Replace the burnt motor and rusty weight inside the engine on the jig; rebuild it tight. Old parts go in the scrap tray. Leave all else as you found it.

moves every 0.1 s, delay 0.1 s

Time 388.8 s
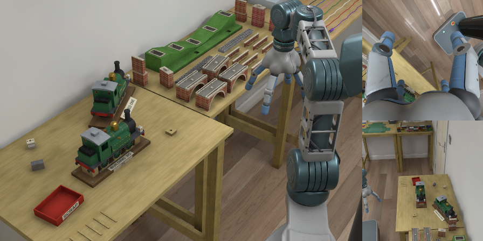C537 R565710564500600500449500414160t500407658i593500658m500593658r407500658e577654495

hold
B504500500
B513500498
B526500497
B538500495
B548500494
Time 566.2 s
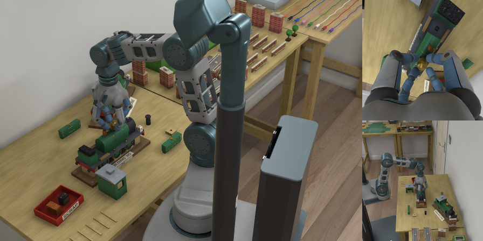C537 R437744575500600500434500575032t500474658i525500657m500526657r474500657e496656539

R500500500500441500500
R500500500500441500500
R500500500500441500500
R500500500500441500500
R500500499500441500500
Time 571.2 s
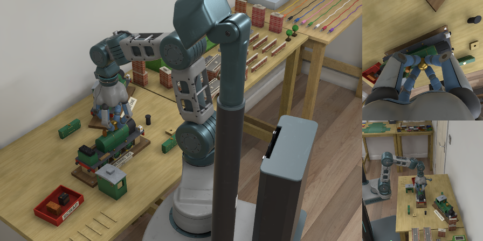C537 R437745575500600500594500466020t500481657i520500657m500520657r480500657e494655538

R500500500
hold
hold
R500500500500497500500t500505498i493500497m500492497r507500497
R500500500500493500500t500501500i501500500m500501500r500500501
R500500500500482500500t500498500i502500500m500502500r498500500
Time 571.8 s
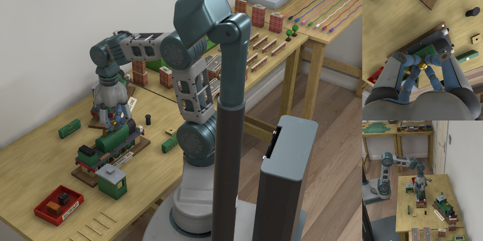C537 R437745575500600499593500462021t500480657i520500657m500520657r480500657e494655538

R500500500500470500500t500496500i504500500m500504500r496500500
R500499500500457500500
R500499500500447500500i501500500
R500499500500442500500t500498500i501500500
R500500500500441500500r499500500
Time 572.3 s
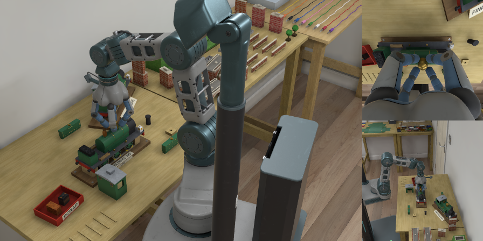C537 R437744575500600500598500521029t500476658i524500657m500525658r476500657e495655538

R500500500500441500500r499500500
R500500500500441500500
R500500500500441500500r499500500
R500500500500441500500e504503502
R500500500500441500500
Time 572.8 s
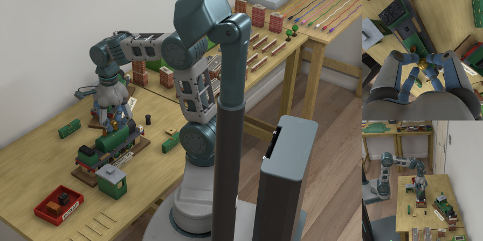C537 R438744575500600500529500596031t500475658i525500657m500525658r475500657e495656538

R501500500500441500500
R500500500500441500500
R500500500500441500500
R500500500500441500500
R500500500500440500500
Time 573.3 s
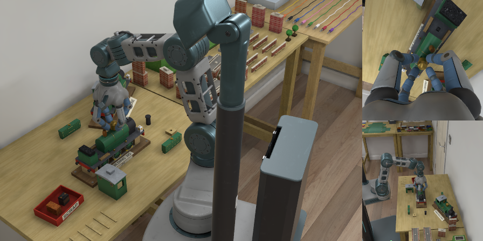C537 R438744575500600500431499572031t500475658i525500657m500525658r475500657e496656539

R500500499500440499500
R500500499500441499500
R499500500500441500500
R500500500500441500500
R500500500500441500500
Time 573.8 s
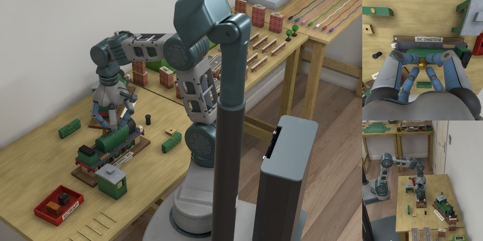C537 R437744575500600500403500475031t500475658i525500657m500525658r475500657e496657539

R500500500500441500500e502504502
R500500500500441500500
R501500500500441500500
R499500500501441500500
R499500500500441500500
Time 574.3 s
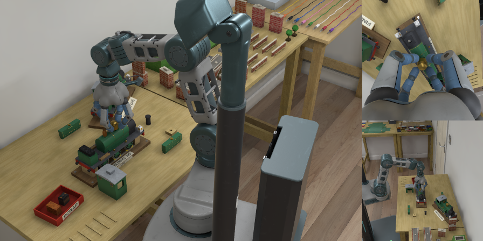C537 R438744575500600499475499403031t500475658i525500657m500525658r475500657e497658540

R500500500500441500500
R500500500500445500500
R500501500500464500500
hold
R500500500500498501500
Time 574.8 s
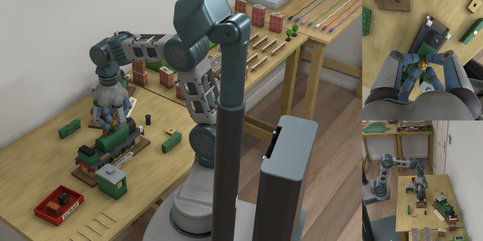C537 R437744575501600500563499422031t500475658i525500657m500525658r475500657e496658540

hold
hold
R500500500500501500500t500505500i495500500m500494500r505500500
R500500500500502500500
R501500500500504500500t500505500m500494500
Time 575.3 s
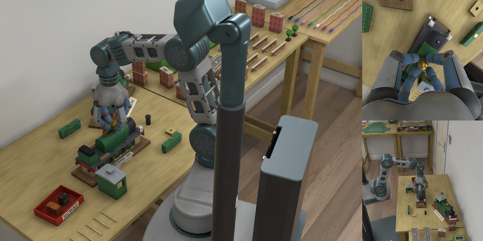C537 R437745575500600500564500423029t500476658i524500657m500524658r475500657e497658540

R500500500500508500500t500503500i501500500m500499500r505500500
R500500500500516500500t500500499i501500500r505500500
R500500500500526500500t500504498i494500498m500493497r504500498
R500500500500540500500t500508496i488500495m500487494r508500495
R500500500500552499500t500511495i484500493m500483492r513500493e500503501
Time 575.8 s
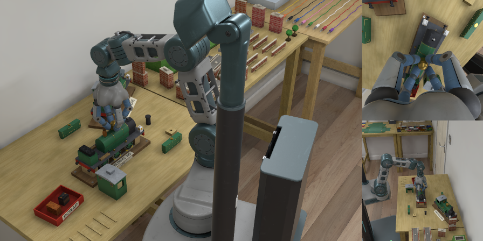C537 R437744575500600500545500411023t500479658i522500658m500521658r480500658e497657540

R500500500500558500500t500511495i485500493m500483491r514500492
R500500500500560500500r514500493
R500500500500560500500
R500500500500559500500m500484492
R500500500500559500500
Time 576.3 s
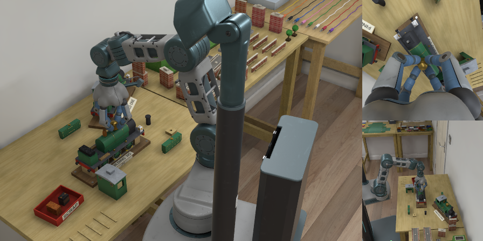C537 R437745575500600500449500414020t500480657i520500657m500520658r481500657e497658540

R500500500500559500500
R500500500500560500500
R500500499500560500500
R500500499500559500500
R500500500500559500500
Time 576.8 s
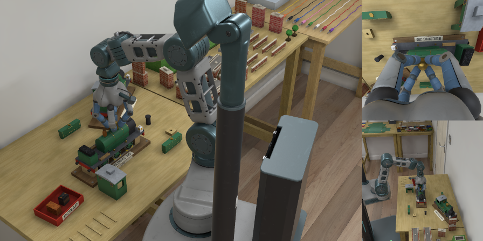C537 R438745575500600500400500503020t500480657i520500657m500520658r481500657e496657539

R500500500500559501500e501501501
R500500500500560501500
R500500500500560500500
R499500500500559500500
R500500500500559500500
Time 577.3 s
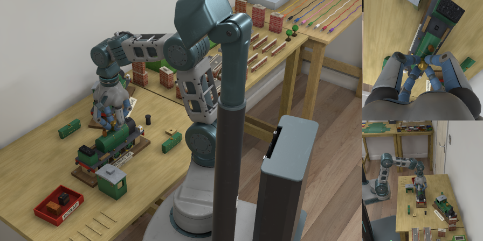C537 R438745575500600500455500589020t500480657i520500657m500520658r481500657e496656539

R500500500500559501500
R500500500500560500500
R500500500500560500500e500501501
R500500500500559500500
R500500500500559500500
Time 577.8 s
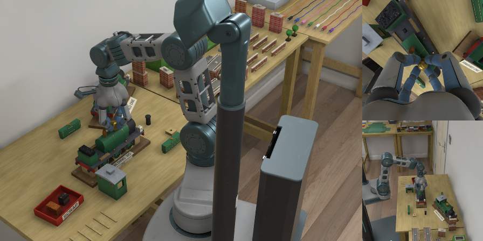C537 R438745575501600500556500583020t500480657i520500657m500520658r481500657e495656539

R499500500500560500500
R500500500500560500500
R500500500500559500500
R500500500500555500500
R500500500500536500500
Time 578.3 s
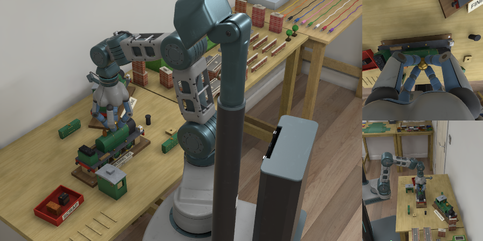C537 R438745575500600500600500492020t500480657i520500657m500520658r481500657e494655538

hold
hold
R500500500500500500500
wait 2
R500500500500497500500t500505498i492500497m500492497r507500497
R500500500500492500500t500501500i499500500m500501500r499500500
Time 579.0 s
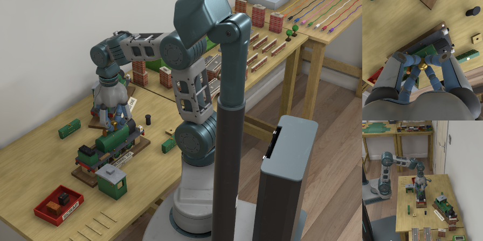C537 R438745575500600500592500461020t500480657i520500657m500520658r481500657e494655538

R500499500500482500500t500498500i502500500m500502500r498500500
R500499500500471500500t500496500i504500500m500504500r496500500
R500499500500457500500e503503503
R500499500500447500500
R500499500500442500500t500498500m500502500
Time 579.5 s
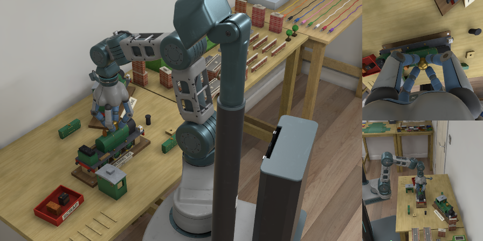C537 R437745575500600500600500501028t500477657i524500658m500524658r477500657e495655538

R500499500500441500500r499500500
R500500500500441500500i501500500r499500500
R500500500500441500500
R499500500500441500500
R500500500500441500500r499500500
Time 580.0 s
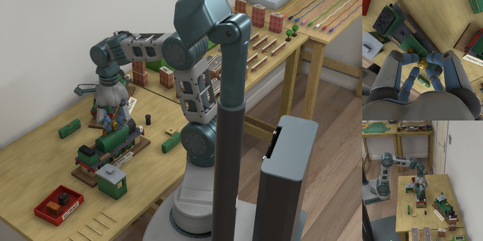C537 R438744575500600500549500587032t500475657i525500658m500525658r475500657e495656539

R501500500500441500500
R500499500500441500500
R499499500500440500500
R500500500500440500500
R500500500500441500500e502503503
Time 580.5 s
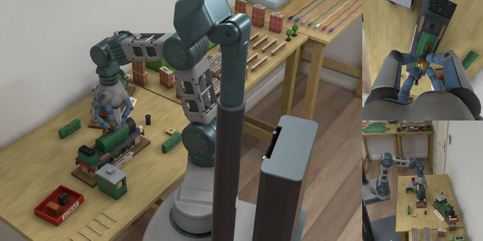C537 R437744575500600500448500585032t500475657i526500658m500525658r474500657e496656539

R500500500500441500500
R501500500500441500500
R500500500500441500500
R499500500500441499500
R500500500501441500500
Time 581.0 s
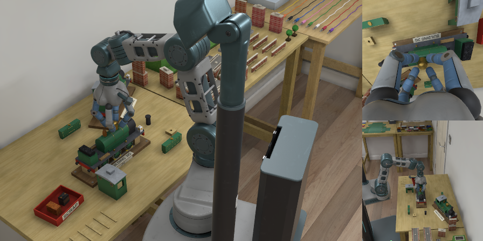C537 R438744575499600500400499496032t500475657i526500658m500526658r474500657e497657539

R500500499501441500500
R500499499500441500500
R500500500500441500500
R500500501500441500500
R500500500500441500500e502503501
